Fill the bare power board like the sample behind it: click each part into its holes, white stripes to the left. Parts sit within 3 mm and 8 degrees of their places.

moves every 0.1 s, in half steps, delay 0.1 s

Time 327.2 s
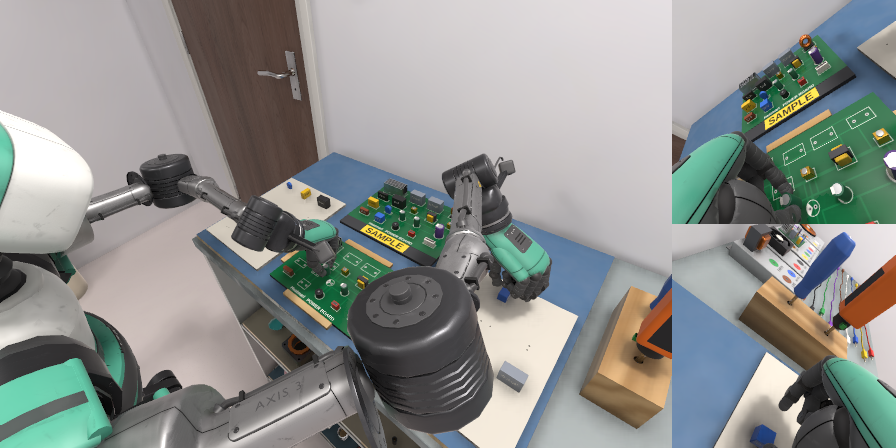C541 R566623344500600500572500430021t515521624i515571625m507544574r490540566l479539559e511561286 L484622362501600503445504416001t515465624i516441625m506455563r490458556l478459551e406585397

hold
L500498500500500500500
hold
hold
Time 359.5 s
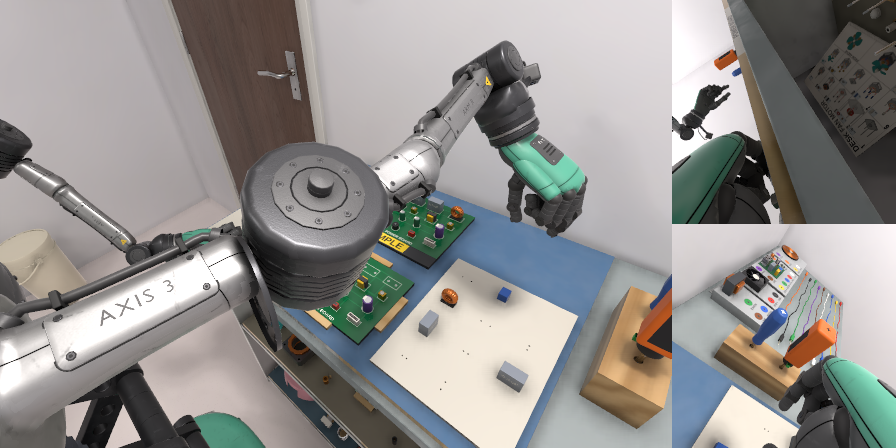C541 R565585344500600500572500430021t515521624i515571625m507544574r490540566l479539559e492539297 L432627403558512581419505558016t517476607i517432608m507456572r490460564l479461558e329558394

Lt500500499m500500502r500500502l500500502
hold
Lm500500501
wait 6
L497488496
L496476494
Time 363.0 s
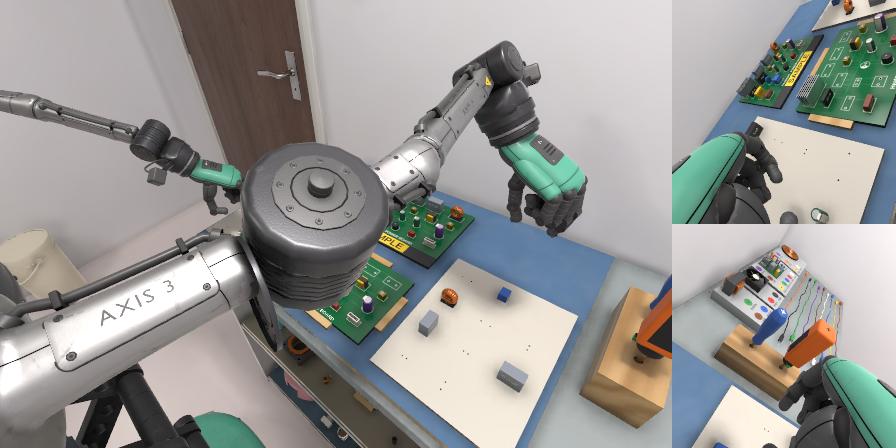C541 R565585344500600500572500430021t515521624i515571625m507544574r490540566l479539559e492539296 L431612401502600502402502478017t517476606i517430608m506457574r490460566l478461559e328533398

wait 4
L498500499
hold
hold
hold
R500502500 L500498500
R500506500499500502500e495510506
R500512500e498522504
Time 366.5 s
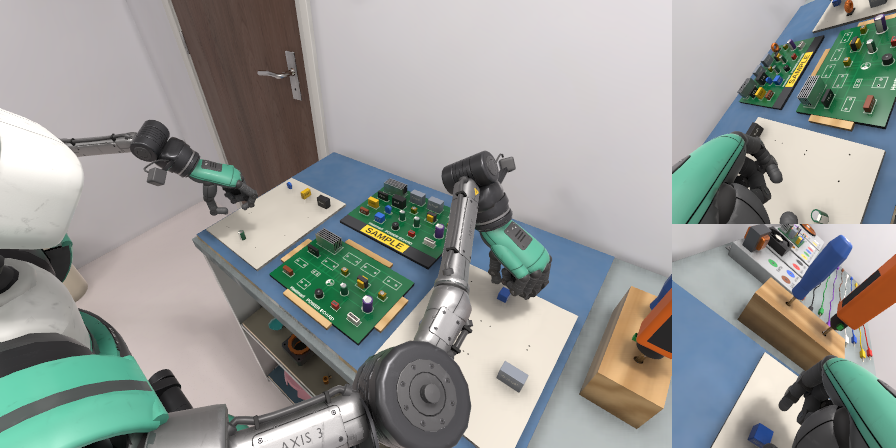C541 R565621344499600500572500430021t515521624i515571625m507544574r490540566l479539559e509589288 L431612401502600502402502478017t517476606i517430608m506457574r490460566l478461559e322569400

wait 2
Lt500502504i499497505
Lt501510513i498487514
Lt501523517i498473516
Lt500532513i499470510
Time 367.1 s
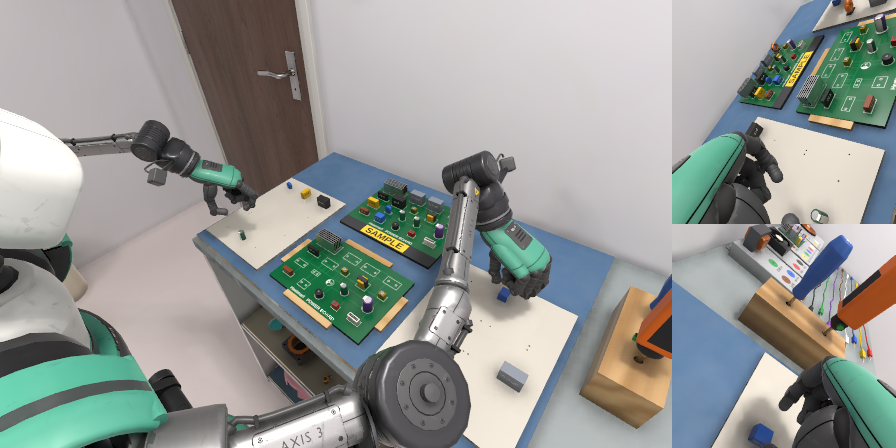C541 R565621344499600500572500430021t515521624i515571625m507544574r490540566l479539559e509589288 L431612401502600502402502478026t518481615i515422618m506457574r490460566l478461559e322569400

Lt498527505i500481503
Li500490499
Lt498505498
hold
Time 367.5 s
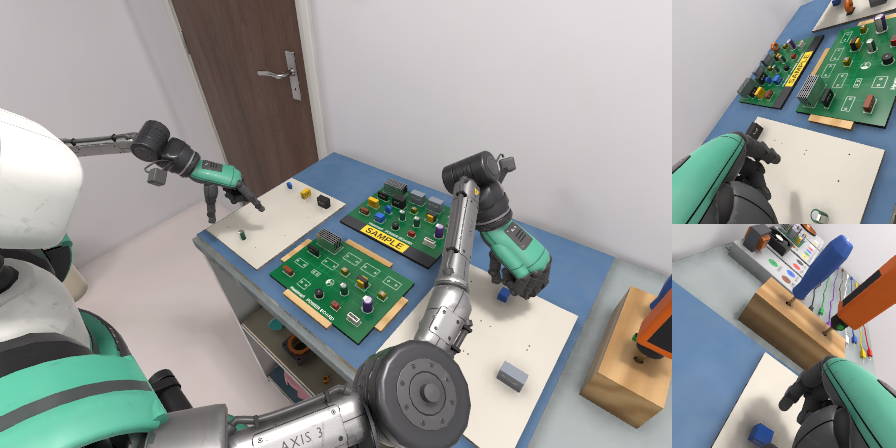C541 R565621344499600499572500430021t515521624i515571625m507544574r490540566l479539559e509589288 L431612401502600502402502478070t516511623i515396624m506457574r490460566l478461559e322569400

Lt499501500
hold
L500500500500496500500t500489501i500504501
L498502499500486500500t500483501i500510501
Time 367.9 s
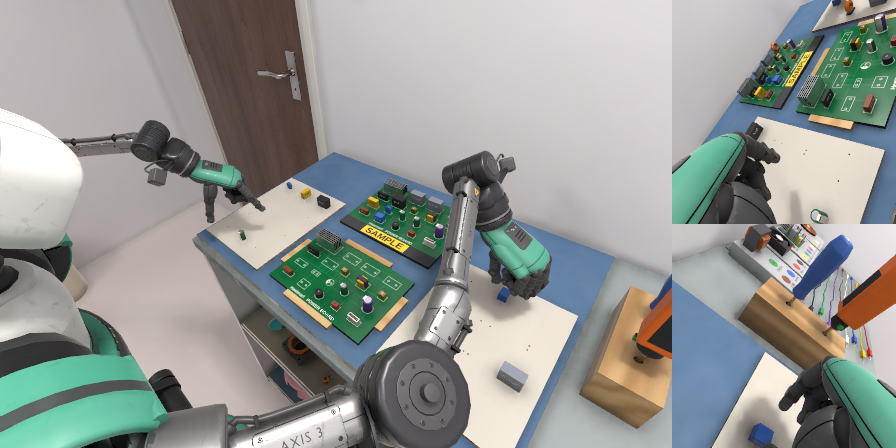C541 R565621344499600499572500430021t515521624i515571625m507544574r490540566l479539559e509589288 L431612401502600502403502477068t515510623i515397625m506457574r490460566l478461559e322569400

L496504498500470500500t500484501i500512501
L496506498499448502500t500487500i500509499
L496506498499430502500t500487500i500509499
L499508497500422500500t500488500i500511500
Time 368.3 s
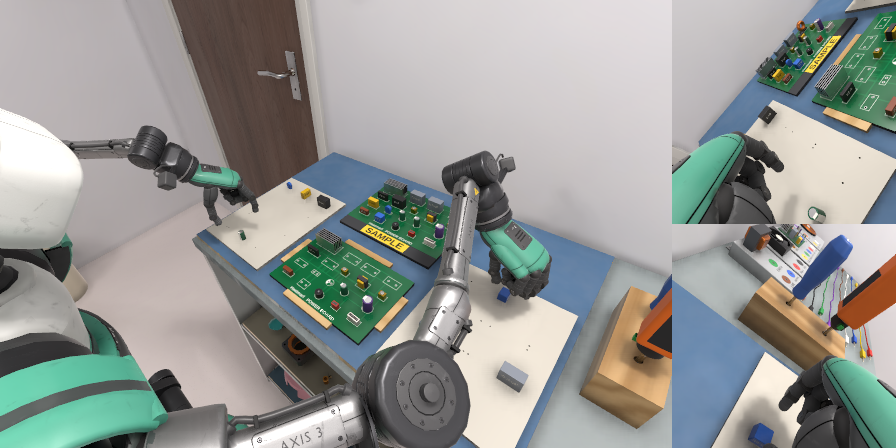C541 R565621344499600499572500430021t515521624i515571625m507544574r490540566l479539559e509589288 L430613401501600501416501446042t515491624i515411625m506457574r490460566l478461559e325568402

L499508497502420501500t500489500i500513500e563470530
L500508500501420503500t500490500i500513500
L499506502501420503500t500492500i500512500
L497508501499420502500t500499500i500503500
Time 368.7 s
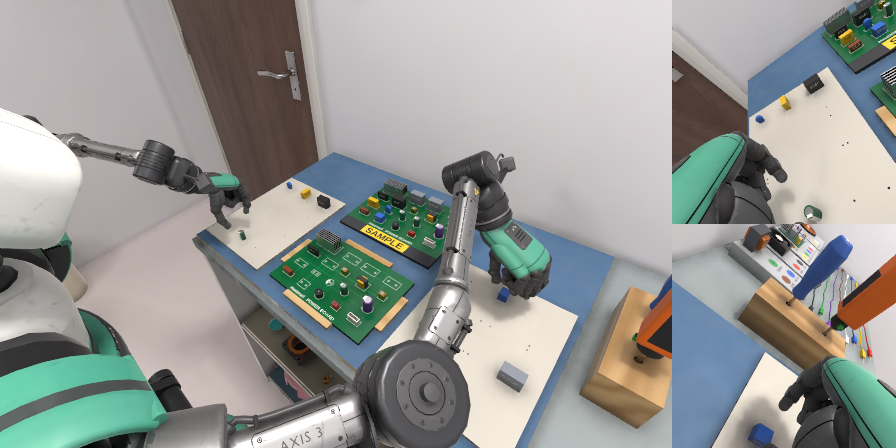C541 R565621344499600499572500430021t515521624i515571625m507544574r490540566l479539559e509589288 L430615401501600502458502409021t515478624i515426625m506457574r490460566l478461559e339563407

L497508501501420503500t500503500i500501500
L500508500501418503500t500498500i500503500e593482515
L500508500500418500500i500505499e588468504
L498510499500418500500t500499500i500501500e580446493
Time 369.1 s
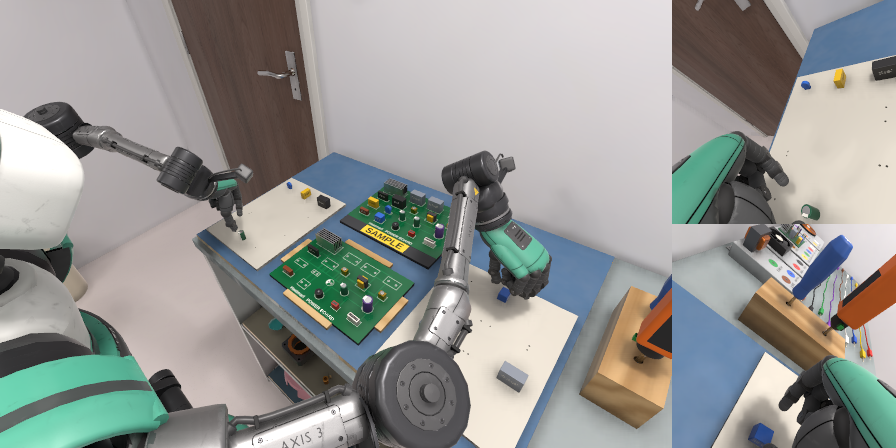C541 R565622344499600499572500430021t515521624i515571625m507544574r490540566l479539559e510589288 L430617401500600501514501401019t515477624i515430625m506457574r490460566l478461559e357559410

Re497490501 L497506501502420501500t500499500i500501500e573434483
L496510500502422501500t500495499i500505499m500500499r500500499l501500499e567438478
L497514501500430500500t500499500i499500500m500500501r500500501l501500500e555460480
L501514503500448500500t500495499i500505499m500500499r500500499l500500499e537484489
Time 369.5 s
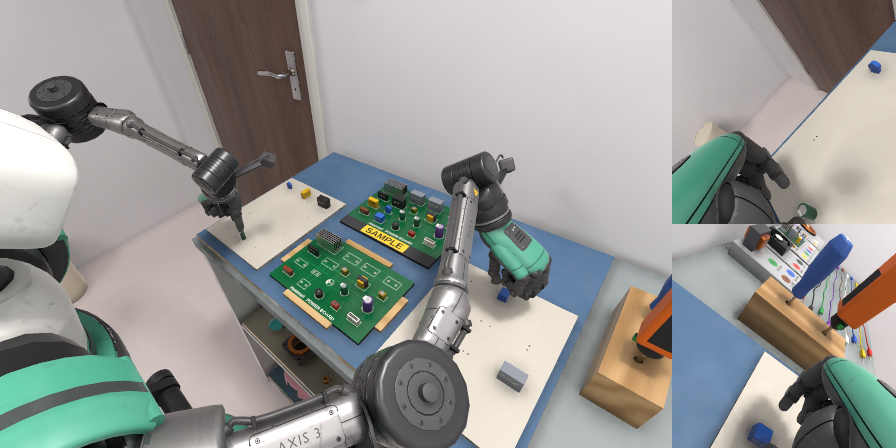C541 R565621344499600499572500430021t515521624i515571625m507544574r490540566l479539559e509589288 L430619401500600502563501422014t515474624i515433625m506457573r490460565l479461559e370547406

L499514502498470499500t500502501i500498501m500499501r500500501l500500501e520500496
L496508500498486499500
L498502499500496500500
hold
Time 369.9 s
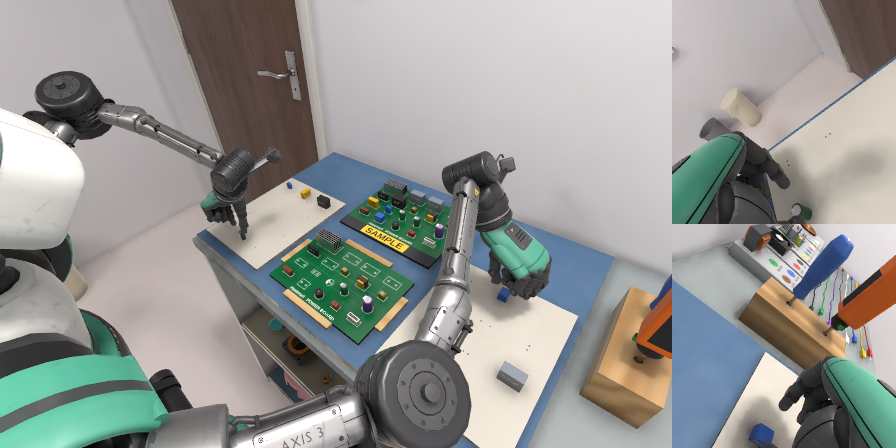C541 R565621344499600499572500430021t515521624i515571625m507544574r490540566l479539559e510589288 L430621401500600501574501432017t515476625i515431626m506456574r490460566l479461560e372547406

hold
hold
L501504494498502499500t500496500i500502500
L503508490496504498500t500496499i500503499
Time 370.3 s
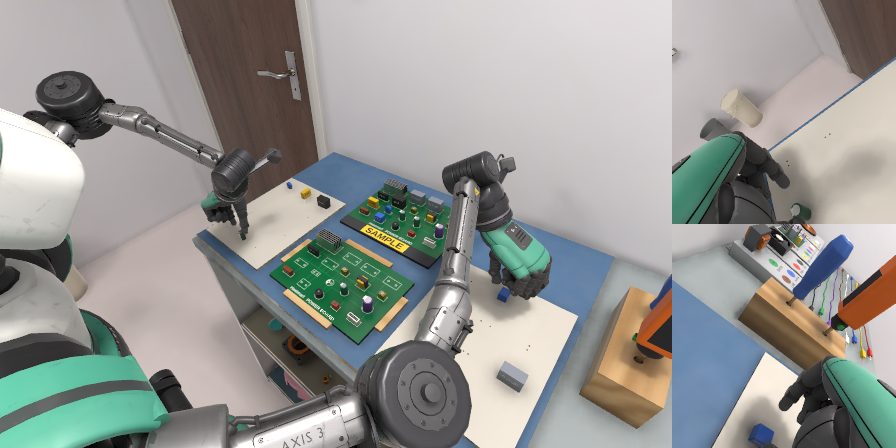C541 R565621344499600499572500430021t515521624i515571625m507544574r490540566l479539559e510589288 L430621401500600501573501432017t515476625i515431626m506456574r490460566l479461560e373547406

L502516492t501491498i501507498m500500499r500500498l500500499
L500520496t500498500i500501500m500501500r500500499
L498520499t500495499i500504499m500500499
L500516500t500493498i500507498m500500497r500499498l501500497
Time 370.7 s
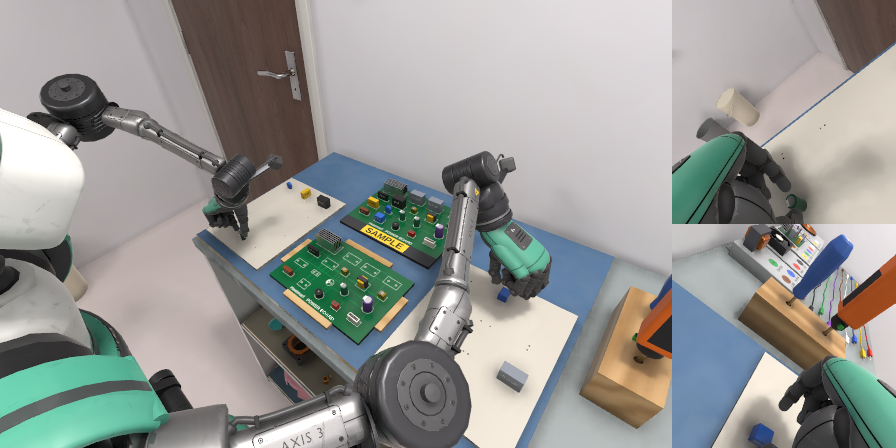C541 R565621344499600499572500430021t515521624i515571625m507544574r490540566l479539559e510589288 L430625399500600500572500431009t515470624i516434625m506457574r490460565l478461559e373549406

Lt499502500i499500500m500500501r500500501l500500501
Lt500501500i500499501m500500501r500500501l500500501
Lt500497500i500502500m500500499r500500499l500499500
Lt500501501i500498501m500500501r500500501l500500501
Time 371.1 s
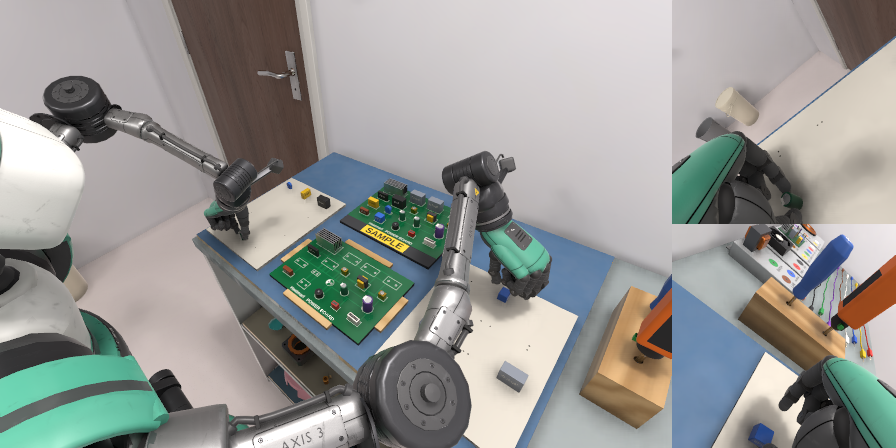C541 R565621344499600499572500430021t515521624i515571625m507544574r490540566l479539559e510589288 L430626399500600499572500431006t515468623i516437625m506456573r490460565l478461559e374550407

Lt500501501i500500501
L500500500t500499501i500501501
Lt500496500i500504500
Li500505500
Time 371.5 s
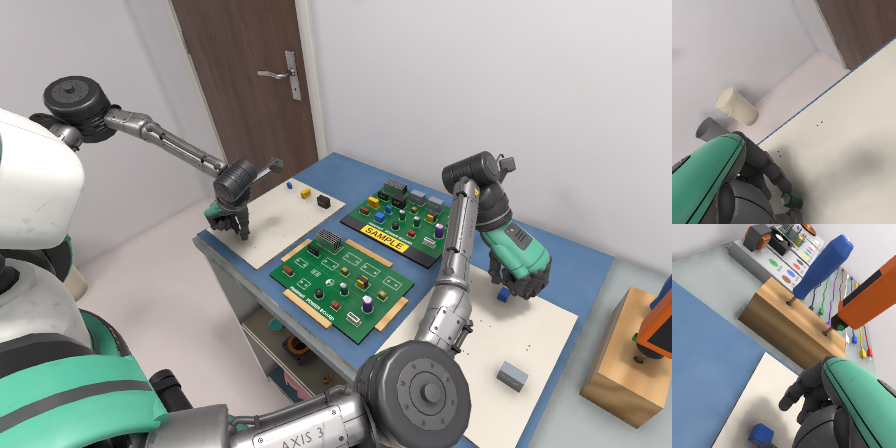C541 R565621344499600499572500430021t515521624i515571625m507544574r490540566l479539559e510589288 L430626400500600499572499431004t515466624i516438625m506457574r490460566l478461560e374550407

Lt500496500i500505500
Lt500496500i500505500
Li501506500
Lt500497499i501504499
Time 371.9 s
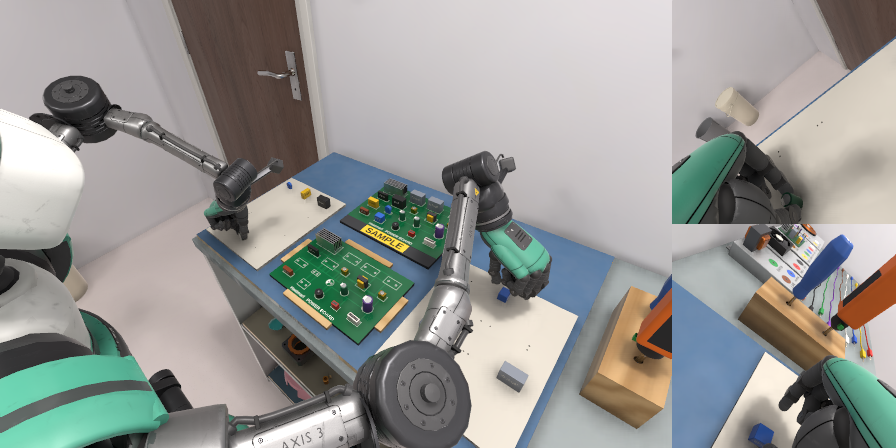C541 R565621344499600499572500430021t515521624i515571625m507544574r490540566l479539559e510589288 L430626400500600500572500431000t515464625i516442626m507456575r490460566l478461560e374550407

Lt501491497i502510497m500500498r500500498l501500498
Lt501487496i502513495m500500497r500500497
L500500500t501486496i502514495l501499497
Lt500501500i499500500m500500501r500500501l500500501
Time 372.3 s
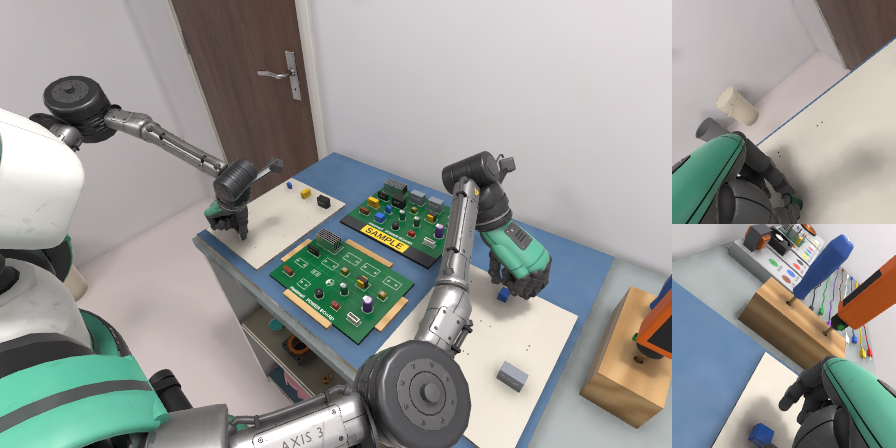C541 R565621344499600499572500430021t515521624i515571625m507544574r490540566l479539559e510589288 L430626400500600500572500431000t514462624i516445625m507456572r490460564l479461558e374550407

Lt501496499i500505499m500500501r500500501l500500501
Lt502490497i501510497m500500498r500499499l500500499
Lt502486496i502514495r500500497
Lt502486495m500500497r500500497l501499497
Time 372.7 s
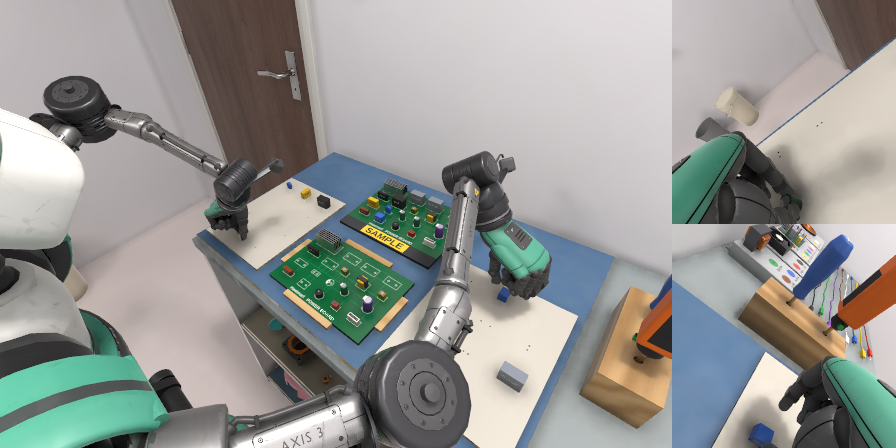C541 R565621344499600499572500430021t515521624i515571625m507544574r490540566l479539559e510589288 L430626400500600500572500431000t514462624i516445626m507456571r490460563l478460557e374550407

Li502514495m500500497r500500497l501499498
Lm500500497r500500497l501499498
Lm500500497l500500498
Lm500500497r500499497l500500498
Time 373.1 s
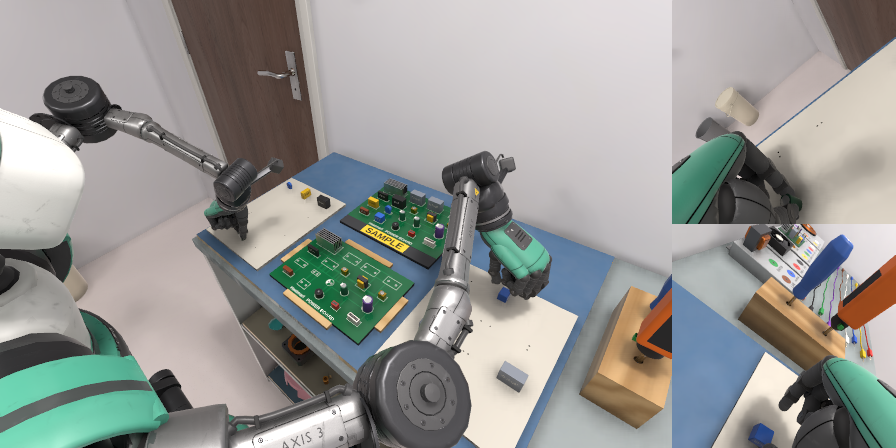C541 R565621344499600499572500430021t515521624i515571625m507544574r490540566l479539559e510589288 L430626400500600500572500431000t514462624i516445626m507456568r490460560l479459555e374550407

Lm500500497l500500498
Lm500500497r500499497l500499498
Lt502488496i502512495m500500497r500499498l500499498
Lt502489497l500499498
Li502511496m500499498r499499499
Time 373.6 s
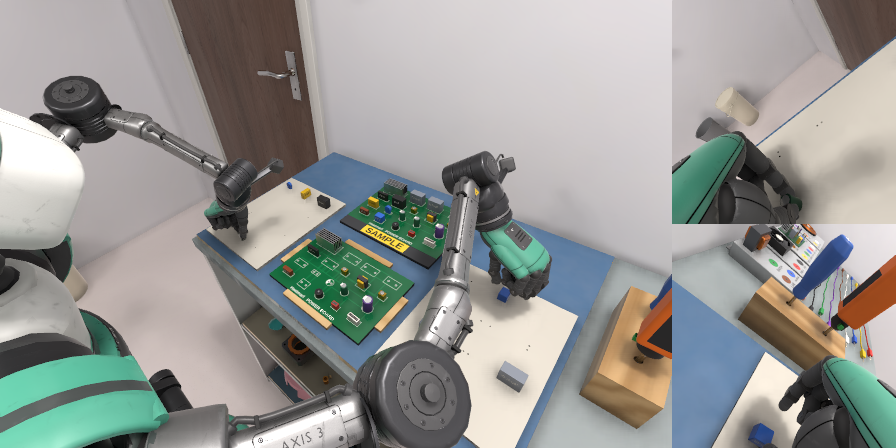C541 R565621344499600499572500430021t515521624i515571625m507544574r490540566l479539559e510589288 L430626400500600499572500431000t514462624i516445626m507456564r490459557l478459552e374550407

Lt503490497r499499499
Li502510497
Lt502490497
Lr500499500
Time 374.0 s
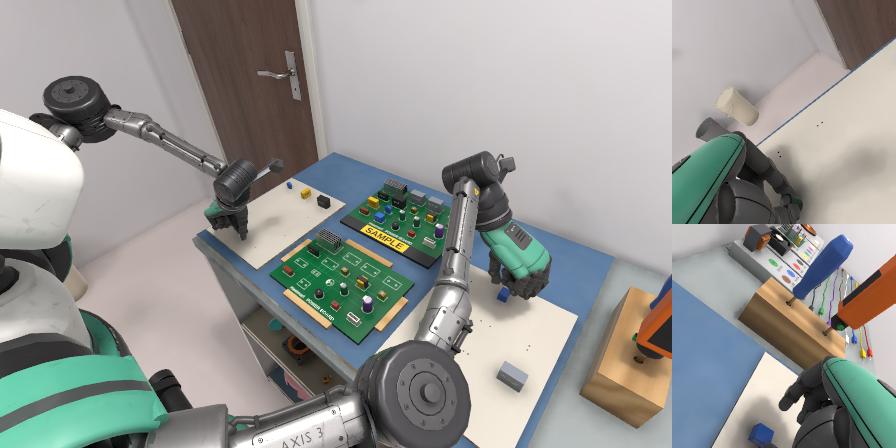C541 R565621344499600499572500430021t515521624i515571625m507544574r490540566l479539559e510589288 L430626400500600500572500431000t514462624i517445626m507455563r490458556l478458551e374550407

hold
Lt501492498i500507497
Lt501497499i500502499m500501503r500501503l500501502
Lt501501500i500498500m500501504r500502504l500501503
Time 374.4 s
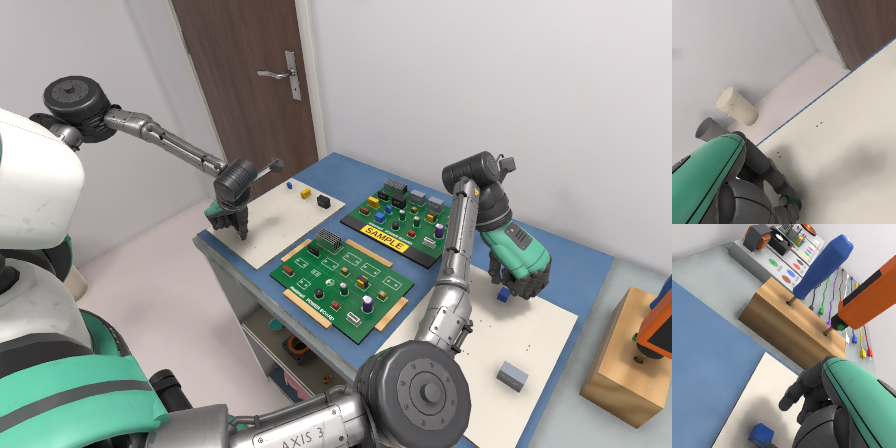C541 R565621344499600499572500430021t515521624i515571625m507544574r490540566l479539559e510589288 L431626400500600500572500431000t514461624i517447625m507455563r490457557l478459551e374550407

Lt500505500i499494500m500501505r500502504l501501504
Lt500507500i499493500m499501504r500501503l501501503
Lt500509500i498491500m499501505r500501504l501501504
Lt501506500m499500505r500501504l501501504
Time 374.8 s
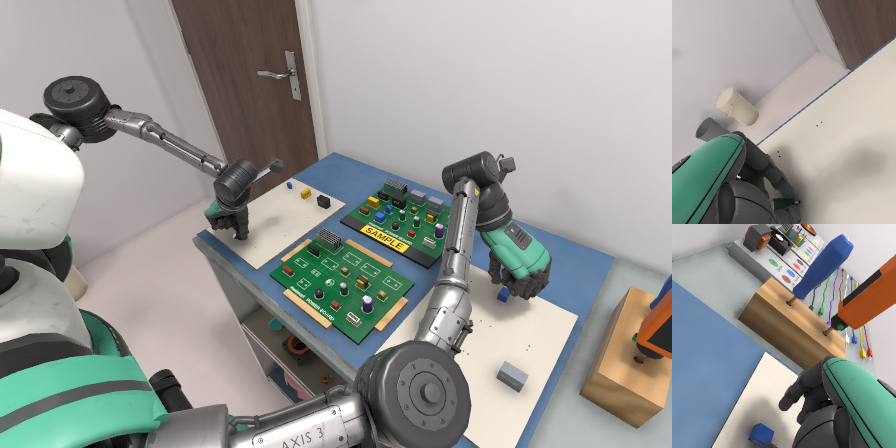C541 R565621344499600499572500430021t515521624i515571625m507544574r490540566l479539559e510589288 L430626400500600499572499431004t515467624i516440625m506456569r490459561l478460556e374550407

Lm500501503r500501503
Lm500500502r500500502
Lm500500502r500500502l500500501
hold
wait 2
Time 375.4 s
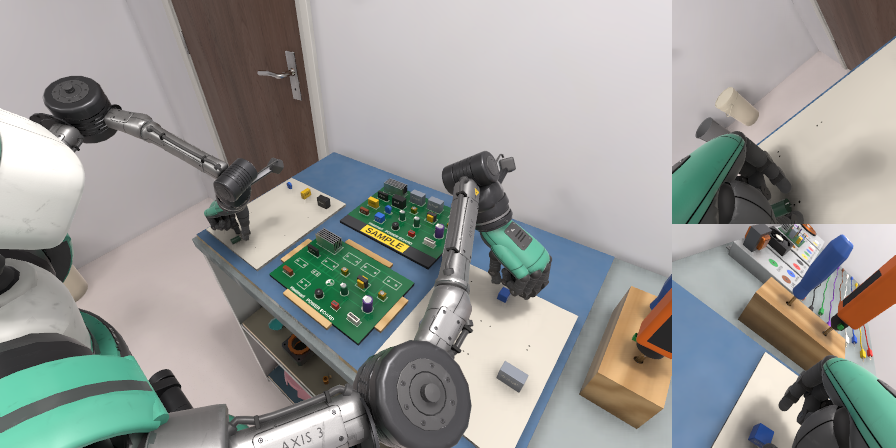C541 R565621344499600499572500430021t515521624i515571625m507544574r490540566l479539559e510589288 L430626400500600499572500431010t515471624i515436626m506457574r490460566l478461559e374550407

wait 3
L500490500
L498482499
L492480494503508495500
L484482487507518490500
L478488482511522487500
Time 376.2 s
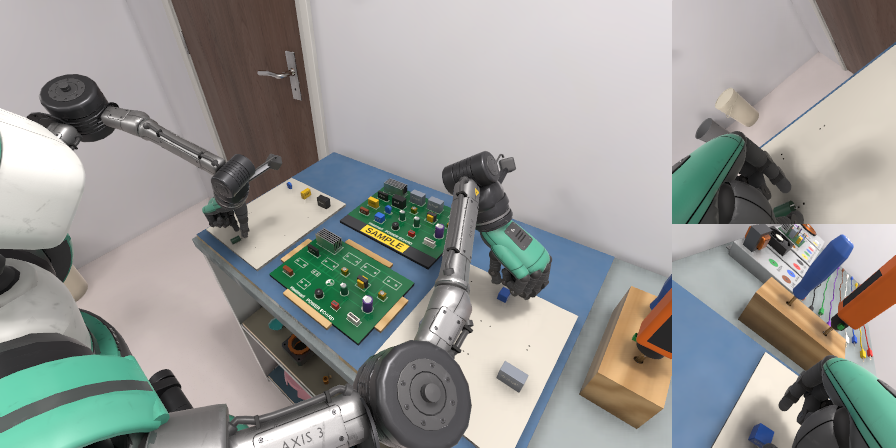C541 R566621344499600499572500430021t515521624i515571625m507544574r490540566l479539559e510589288 L430623399503600501570499428010t515471624i515436626m506457574r490460566l478461559e370548407

L478494482511520487500
L486498488508512493500
hold
L500500500500502500500
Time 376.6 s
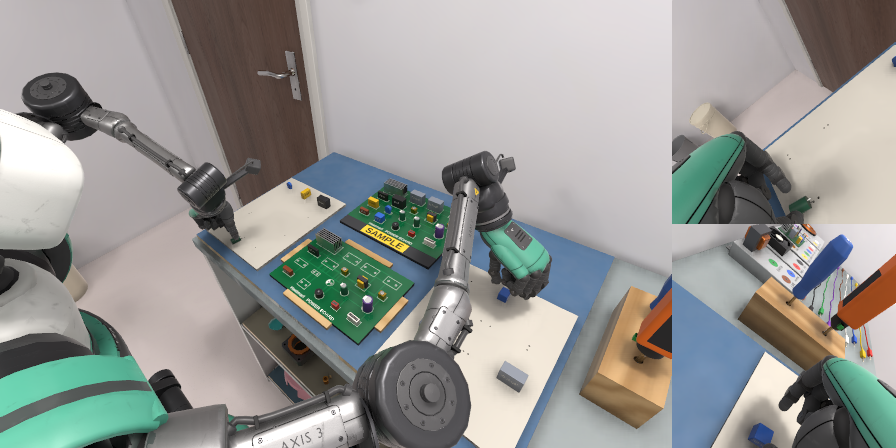C541 R565621344499600499572500430021t515521624i515571625m507544574r490540566l479539559e510589288 L426622397510599507561499421010t515471624i515436626m506457574r490460566l478461559e365547407

hold
hold
hold
Lt499504501i499494501
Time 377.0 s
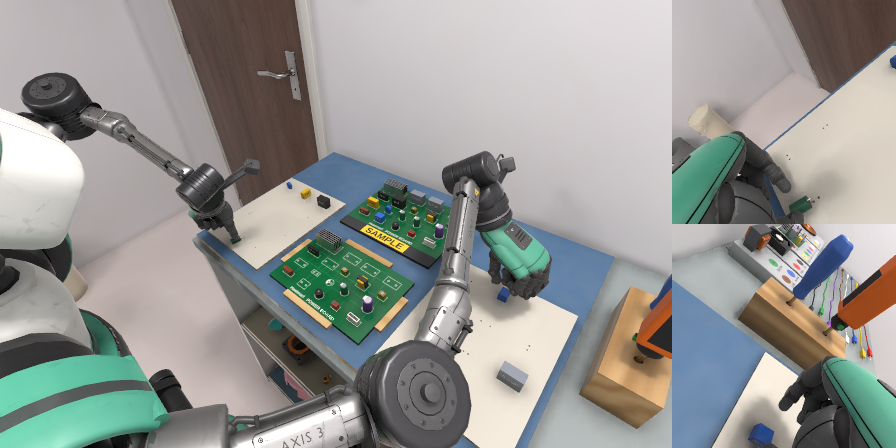C541 R565621344499600499572500430021t515521624i515571625m507544574r490540566l479539559e510589288 L426622397510599507560499420010t515471624i515436626m506457574r490460566l478461559e365547407

Lt499517502i499480502
Lt500531501i500467500
Lt501535498i501466497
Lt501527497i501477496
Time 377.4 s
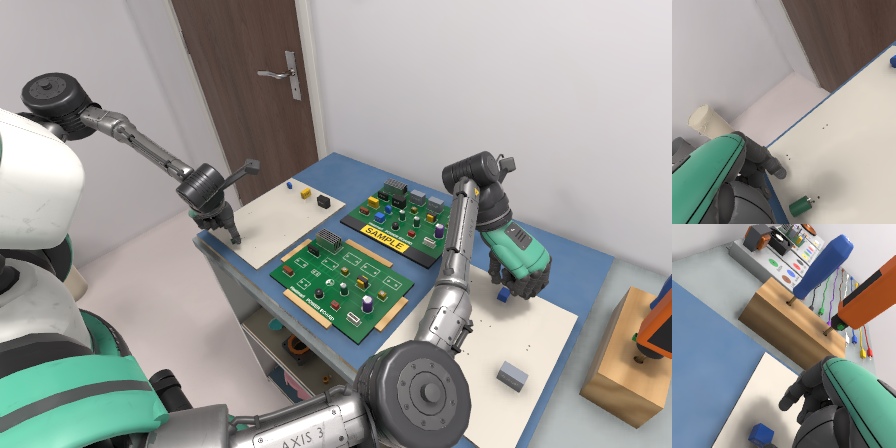C541 R565621344499600499572500430021t515521624i515571625m507544574r490540566l479539559e510589288 L426622397510599507560499420052t515498626i515405626m506456574r490460566l478461559e365547407

hold
hold
hold
Lt500498501i500503501
Lt500492502i500508502
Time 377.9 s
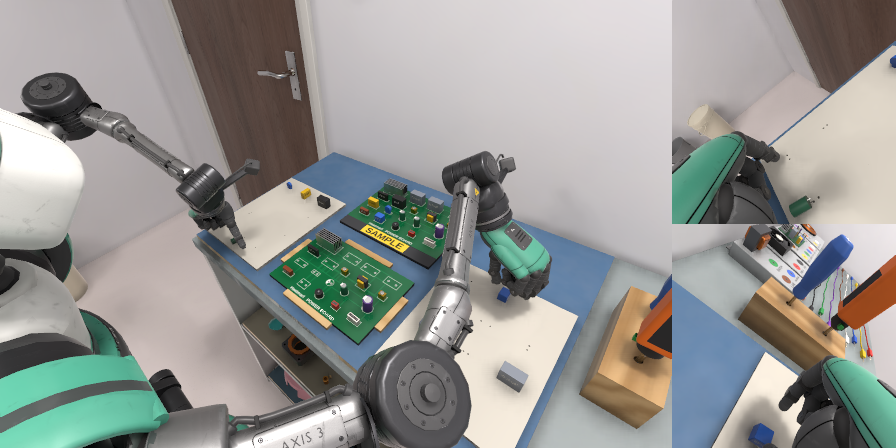C541 R565621344499600499572500430021t515521624i515571625m507544574r490540566l479539559e510589288 L426622397510599507560499420072t515512623i515394624m506456574r490460566l478461559e365547407

Lt500487501i500511501
Lt500487501i500512501
Lt500490500i500512494
Li500512487
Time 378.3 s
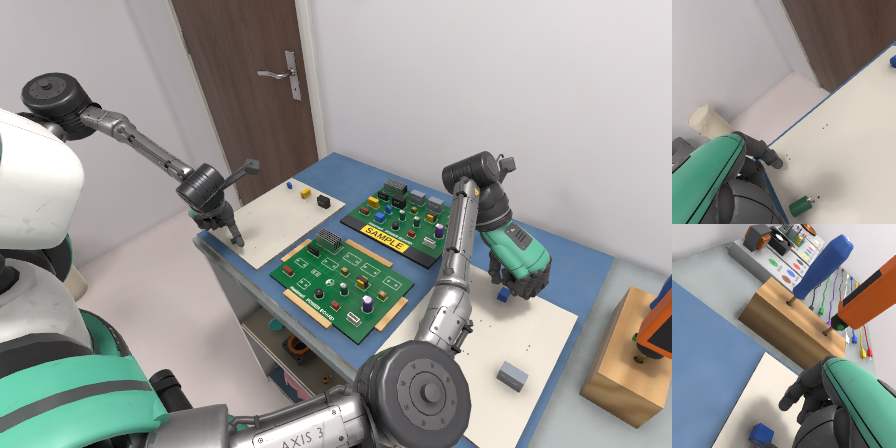C541 R565621344499600499572500430021t515521624i515571625m507544574r490540566l479539559e510589288 L426622397510599507560499420052t515499626i515407625m506456574r490460566l478461559e365547407

Li501512483
Lt500496494i501510488
Lt500490486i501510494
Lt500489483i501510498
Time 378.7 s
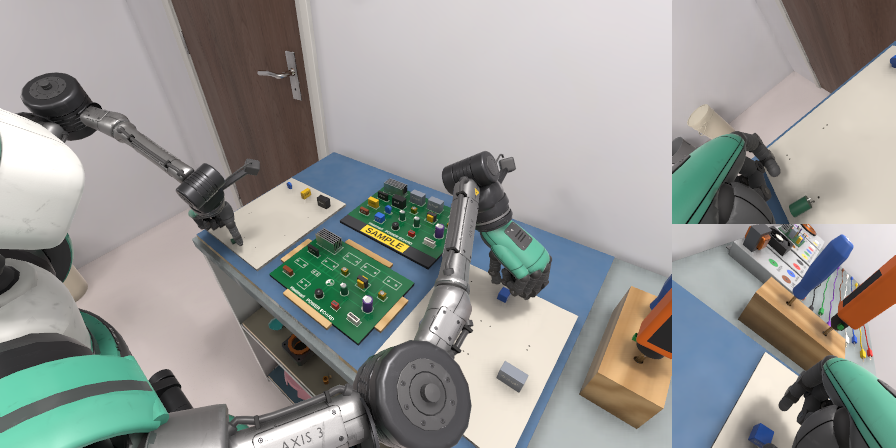C541 R565621344499600499572500430021t515521624i515571625m507544574r490540566l479539559e510589288 L426622397510599507560499420038t516493622i516423609m506456574r490460566l478461559e365547407

Lt501491486i501506499
Lt501491493i501505500
Lt501490498
Lt500498500i500501500
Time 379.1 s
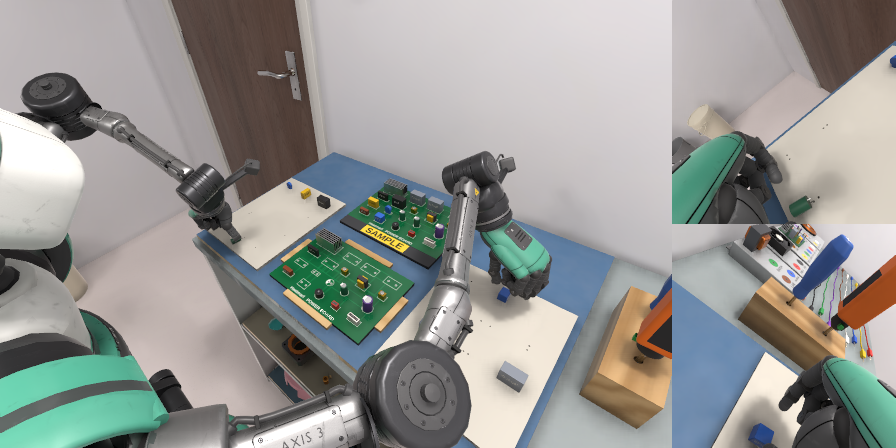C541 R565621344499600499572500430021t515521624i515571625m507544574r490540566l479539559e510589288 L426622397510599507560499420021t517480606i517432608m506456574r490460566l478461559e365547407

Lt500499500i500503499m500500497r500499498l501500498
Lt501500500i500501500m500500499r500499500l501500500
Lt501496500m500500501r500500501
Lt501495500m500500502l500500501
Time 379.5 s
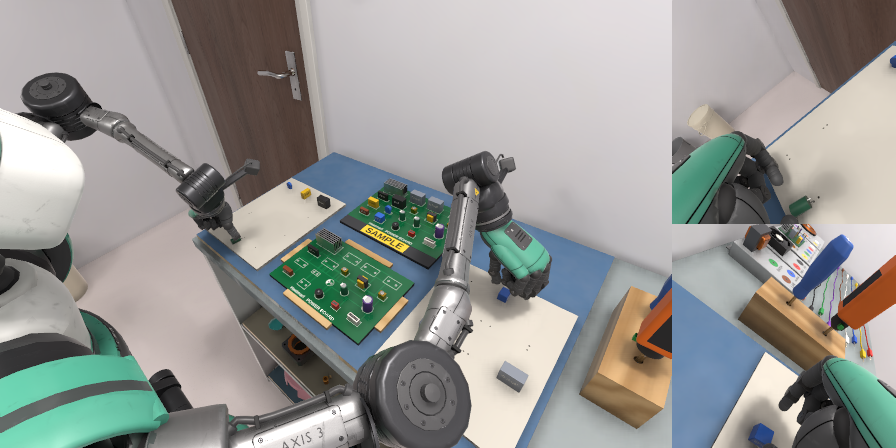C541 R565621344499600499572500430021t515521624i515571625m507544574r490540566l479539559e510589288 L426622397510599507560499420017t517477607i517434607m506456573r490459565l479461559e365547407

Lt500499500i500501500m500500501r500501500
Lt500497499i501504499m500500497r500500497l500500498
Lt499500500i500501500m500499500r500500499l500501500
Lt500499500i500499500m500500501r500500501l500500501
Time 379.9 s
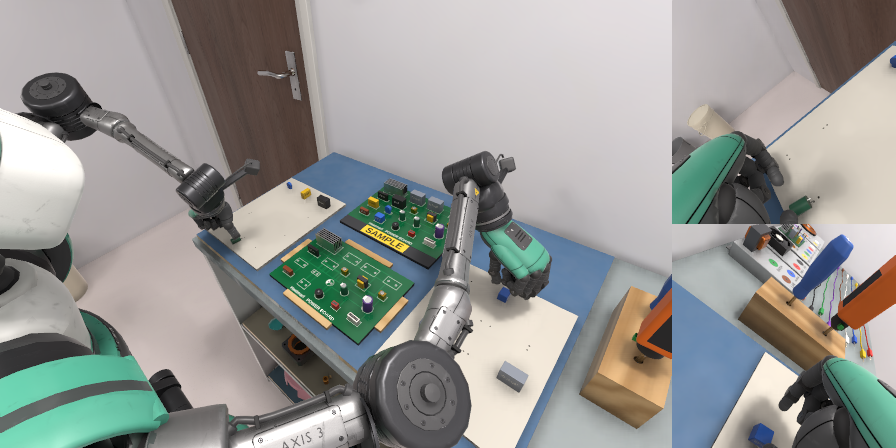C541 R565621344499600499572500430021t515521624i515571625m507544574r490540566l479539559e510589288 L426622397510599507560499420012t517474606i518436607m506457573r490460565l479461559e365547407

Lm500500502l500500501
Lr500500501
hold
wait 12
L500504500
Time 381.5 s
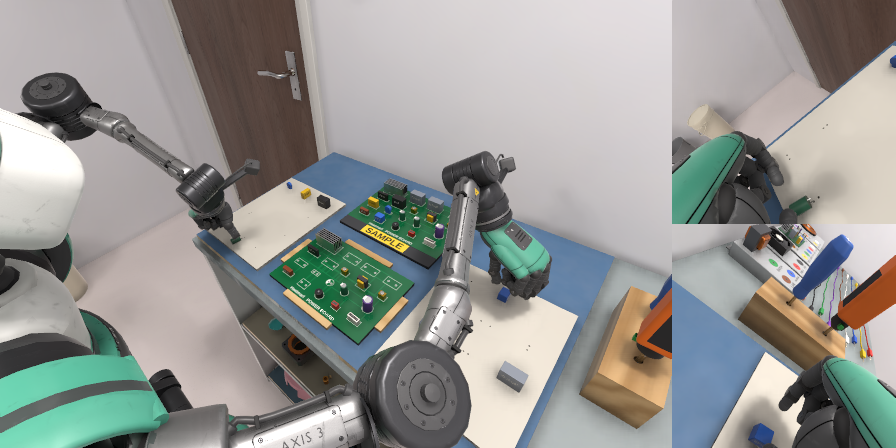C541 R565621344499600499572500430021t515521624i515571625m507544574r490540566l479539559e510589288 L426622397510599507560499420013t517473606i518434608m506456574r490460566l479461559e365547407

L500510500
L500516500502498501500e508502502
L498518499e508502502
L498520499e508504502
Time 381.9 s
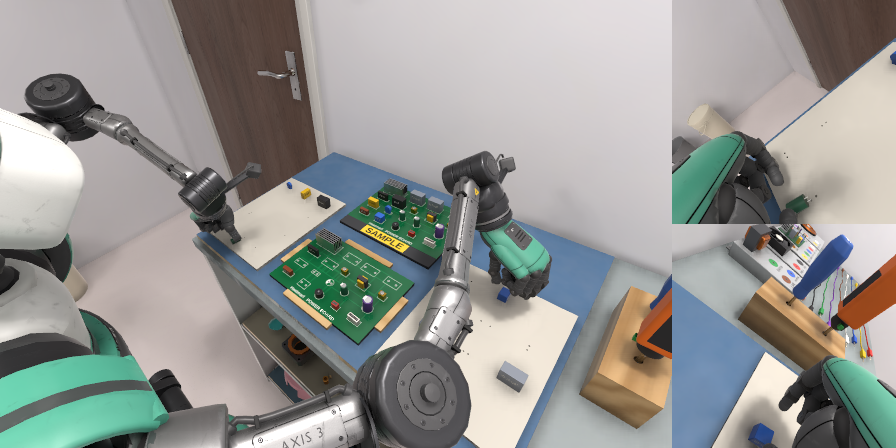C541 R565621344499600499572500430021t515521624i515571625m507544574r490540566l479539559e510589288 L426625397510599507561500421013t517473606i518434608m506456574r490460566l479461559e367548407

L498522499501498498500e508508502
L500522500e508506502
L500518500
L500512500
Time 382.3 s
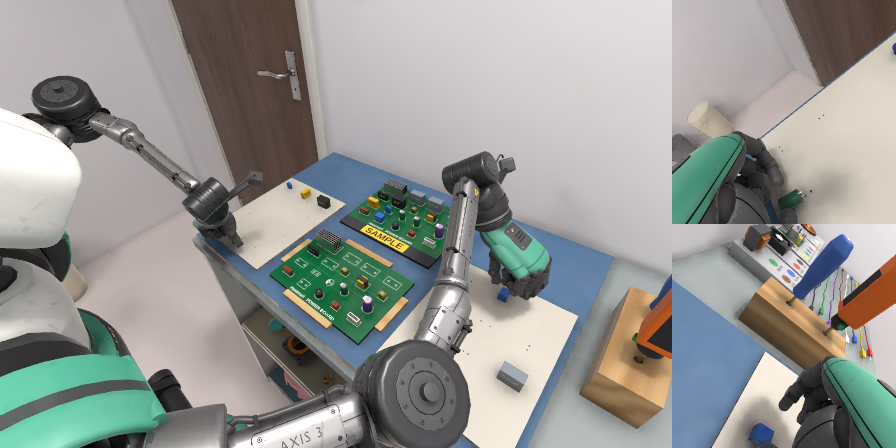C541 R565621344499600500572500430021t515521624i515571625m507544574r490540566l479539559e509588288 L426629397510599508562500421013t517473606i518434608m506456574r490460566l479461559e368549407

L498508499
hold
L500500500
L500500500
hold
L500500500502498501500
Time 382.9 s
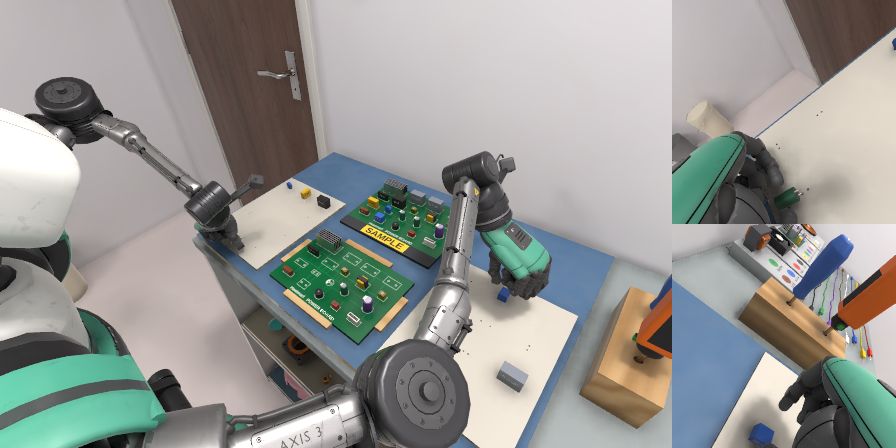C541 R565621344499600499572500430021t515521624i515571625m507544574r490540566l479539559e509588288 L426631397510599508562500421013t517473606i518434608m506456574r490460566l479461559e369550408

L500504500
L499508497500496500500
L499510497
L500508500
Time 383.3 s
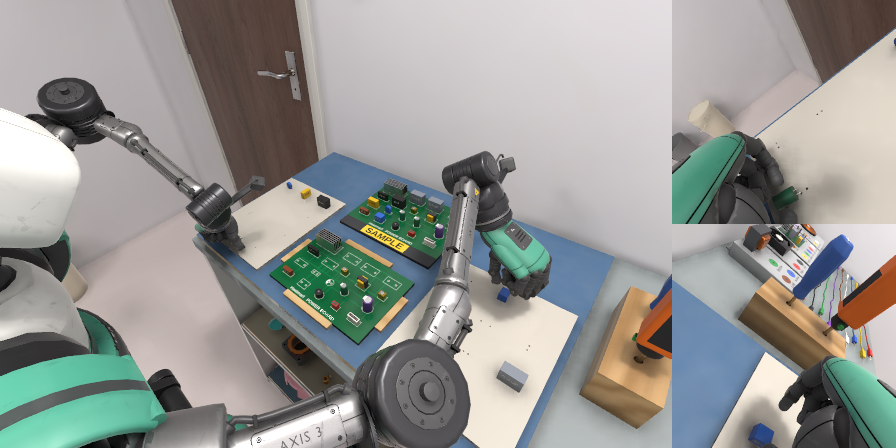C541 R565621344499600499572500430021t515521624i515571625m507544574r490540566l479539559e509588288 L426632397510599508563500423013t517473606i518434608m506456574r490460566l479461559e370551408

L500506500
hold
hold
Lt500495500i500505500
hold
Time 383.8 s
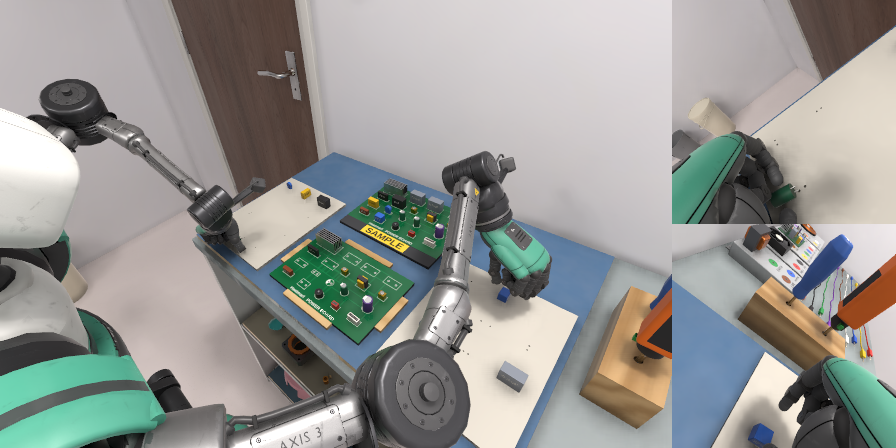C541 R565621344499600500572500430021t515521624i515571625m507544574r490540566l479539559e509588288 L427633396510599508563500423012t517473606i518434607m506456574r490460566l479461559e370551408

hold
Li500505500
hold
Lt500498500i500505500
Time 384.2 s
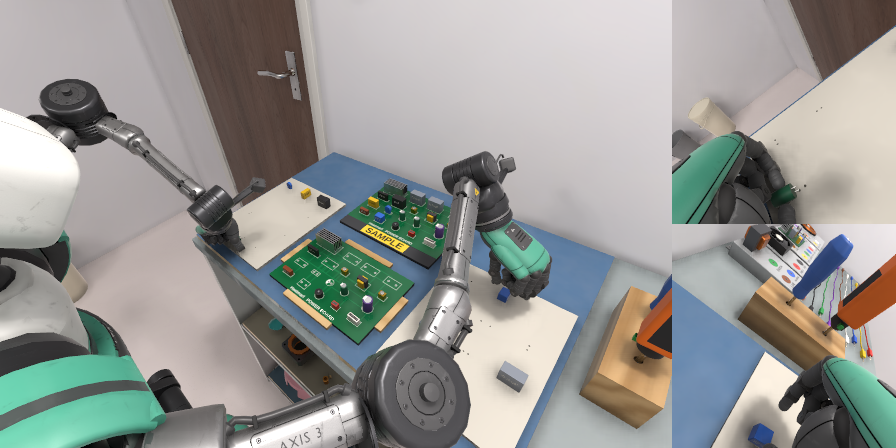C541 R565621344499600500572500430021t515521624i515571625m507544574r490540566l479539559e509588288 L426632396510599508563500423005t517469606i518440608m506457574r490460566l479461559e370551408

Lt500497500i500505500
Lt500497500
Lt500496500i500505500
Lt500496500i500505500
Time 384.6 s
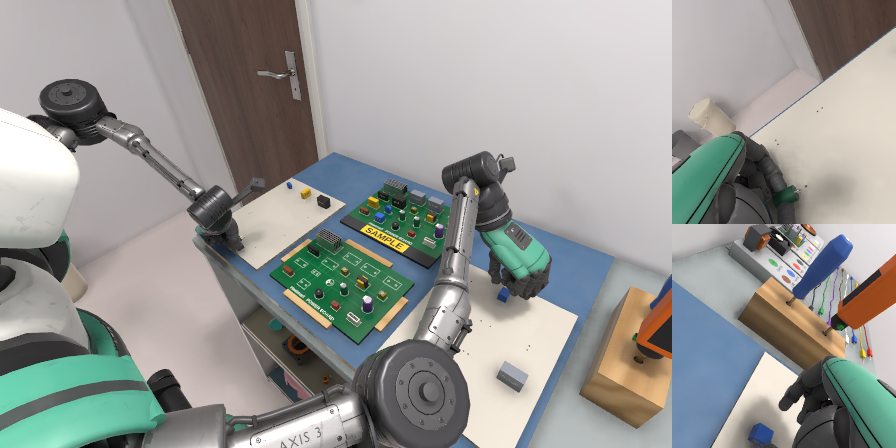C541 R565621344499600500572500430021t515521624i515571625m507544574r490540566l479539559e509588288 L426632396510599508563500423001t517466606i519445608m507456574r490460566l479461559e370551408

Lt500496500
Lt500496500
L500504500499500502500t500495500
hold
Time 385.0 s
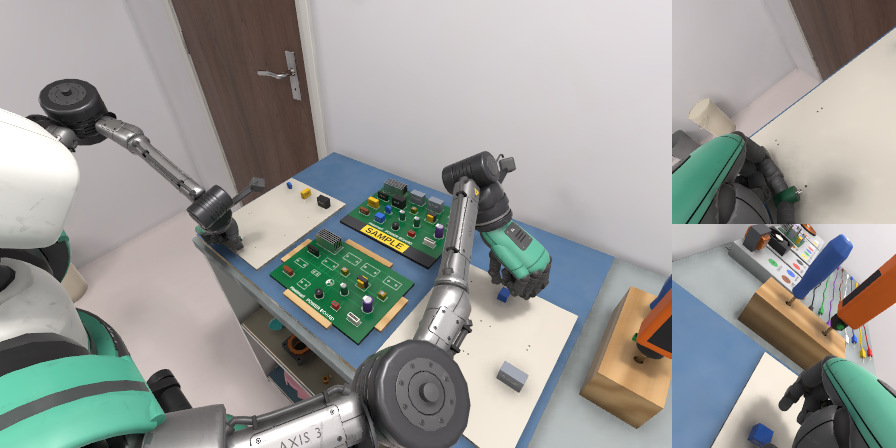C541 R565621344499600500572500430021t515521624i515571625m507544574r490540566l479539559e509588288 L426632396510599508563500423000t517465607i519446609m507456575r490460566l479461559e370551408

Lt501499499
L499504502t501496498i501505497m500500497r500499498l500500498
Li501506497r500500497l501500497
Lm500500497
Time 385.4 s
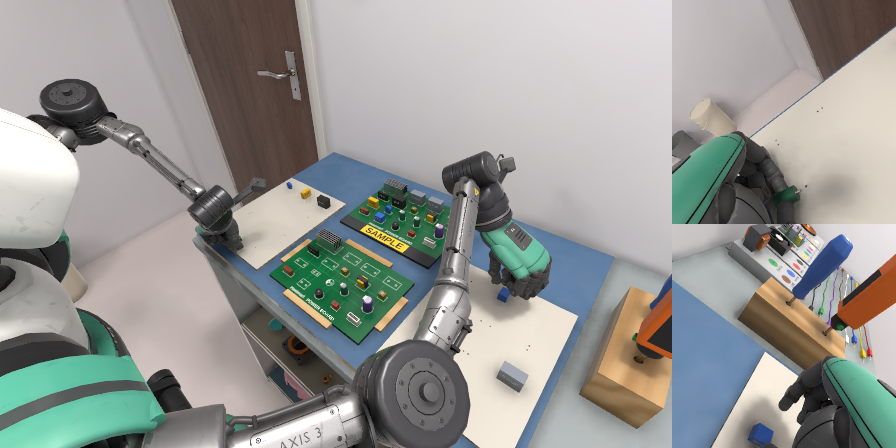C541 R565621344499600500572500430021t515521624i515571625m507544574r490540566l479539559e509588288 L426632396509599508563500423000t518465606i519447608m507456573r490460565l478461558e370551408

Lm500500497r500500497l501499497
Lm499500497r500500497
Li501504498m499500497l501499498
Lm500500497r500500497l500500498
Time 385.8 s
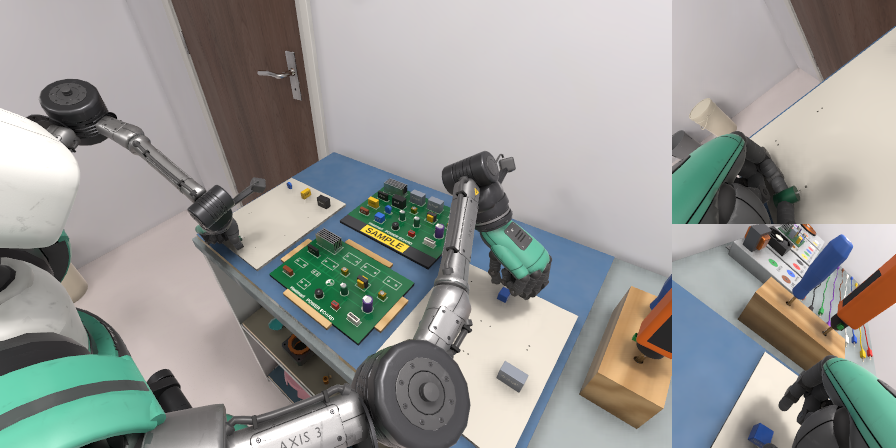C541 R565621344499600500572500430021t515521624i515571625m507544574r490540566l479539559e509588288 L426632397509599508563500423000t517465606i519447608m506456569r491460561l479460555e370551408

Lm500500497l500500498
Lm500500497r499499498
Lm500500497r499499498l500499499
Ll500499499
Lr500499499
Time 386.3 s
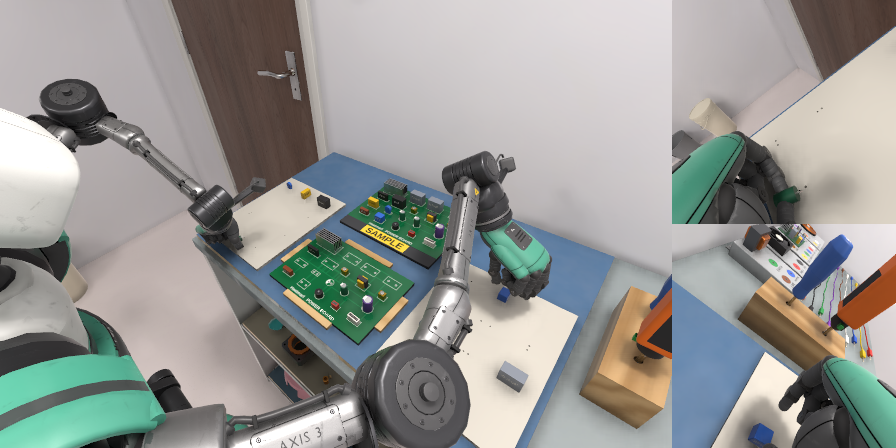C541 R565621344499600500572500430021t515521624i515571625m507544574r490540566l479539559e509588288 L426632397509599508563500423000t517465606i519447608m507456565r490459558l478459552e370551408

hold
Lr500499499
L500500500
L500496500
L500490500
L500484500t501495498
L498482499
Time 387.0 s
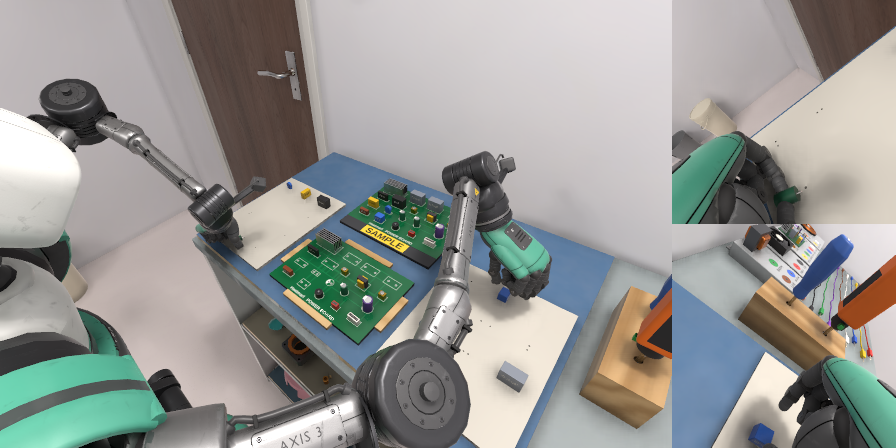C541 R565621344499600499572500430021t515521624i515571625m507544574r490540566l479539559e509588288 L426631397509599508563500423000t517465607i519447609m507456565r490458557l478459552e370550408

L499484497
L501490498
hold
L500498500
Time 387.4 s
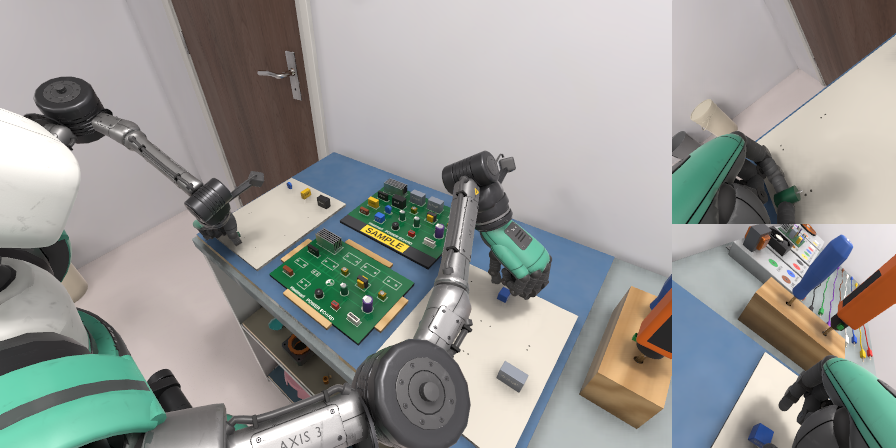C541 R565621344499600500572500430021t515521624i515571625m507544574r490540566l479539559e509588288 L426629396509599508563500423001t517466607i519445609m507456565r490458557l478459552e369550407

hold
hold
R500498500 L500502500
R500492500501500498500 Lt501494497i501509495e504492497
